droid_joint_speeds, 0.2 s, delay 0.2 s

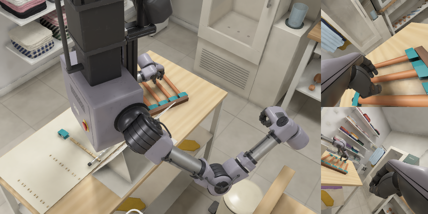R joints 39 27 88 87 -90 -49, 602 -249 1142, 17 47 -87, 30 81 50, 0, tips 15 41 124, 21 51 125, 5 49 125, -12 41 60, -27 39 55. L joints 3 17 98 -1 -67 28, 499 410 882, 1 2 -100, -91 -40 -2, 28, tips 15 -25 124, 22 -68 125, 5 -68 125, -11 -40 66, -27 -38 59. Torso joints 533. Base. Camera -322 -826 2231, 39 56 -73, 85 -52 5

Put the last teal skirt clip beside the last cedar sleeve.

[0.00, 0.00, 0.01, 0.00, 0.00, 0.00, 1.00, 0.000, 0.000, 0.000, 0.000, 0.000, 0.000, 0.000, 0.000, 0.000, 0.000, 0.000, 0.000, 0.000, 0.000, 0.000, -0.38, -0.15, 0.35, -0.56, -0.27, 0.70, 0.71, 0.000, 0.000, 0.000, 0.000, 0.000, 0.000, 0.000, 0.000, 0.000, 0.000, 0.000, 0.000, 0.000, 0.000, 0.000, 0.000, 0.000, 0.000, 0.00]
